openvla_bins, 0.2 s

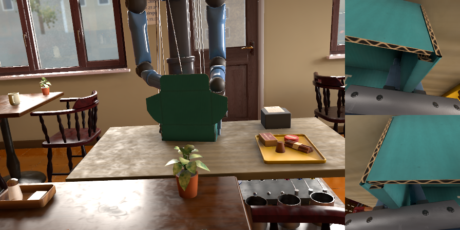R -37 79 1490, -19 97 -17, 96 16 -21, 27. L 201 80 1426, -4 99 -15, 96 0 -27, 13. Base. Camera 484, -7 -96 -26

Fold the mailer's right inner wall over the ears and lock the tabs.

128 128 128 128 128 128 72 128 128 128 128 128 128 27 128 128 128
